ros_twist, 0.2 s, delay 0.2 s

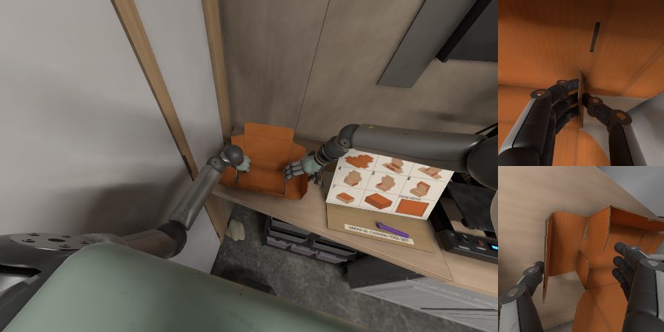R 621 -76 99, 1 38 -92, -30 88 36, 106, tips 0 -66 144, 23 58 147, 0 58 147, -23 58 147. L 658 199 47, 49 2 -87, -6 100 -1, 0, tips 0 8 144, 23 -9 147, 0 -6 147, -23 -4 144. Base. Camera 128 20 716, 62 17 -77, 26 -97 0

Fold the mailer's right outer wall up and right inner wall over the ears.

right_twist: {linear: {x: -0.035, y: -0.010, z: 0.006}, angular: {x: 0.00, y: -0.01, z: 0.66}}
right_gripper: {position: 0.112}
right_thumb: {thumb_x: 0.000, thumb_y: -0.011, thumb_z: 0.000}
right_index: {index_x: 0.000, index_y: 0.014, index_z: 0.000}
right_middle: {middle_x: 0.000, middle_y: 0.014, middle_z: 0.000}
right_ring: {ring_x: 0.000, ring_y: 0.008, ring_z: 0.000}
left_twist: {linear: {x: 0.000, y: 0.000, z: 0.000}, angular: {x: 0.00, y: 0.00, z: 0.00}}
left_gripper: {position: 0.000}
left_thumb: {thumb_x: 0.000, thumb_y: 0.000, thumb_z: 0.000}
left_index: {index_x: 0.000, index_y: 0.000, index_z: 0.000}
left_middle: {middle_x: 0.000, middle_y: 0.000, middle_z: 0.000}
left_ring: {ring_x: 0.000, ring_y: 0.000, ring_z: 0.000}
cmd_vel: {linear: {x: 0.000, y: 0.000}, angular: {z: 0.00}}
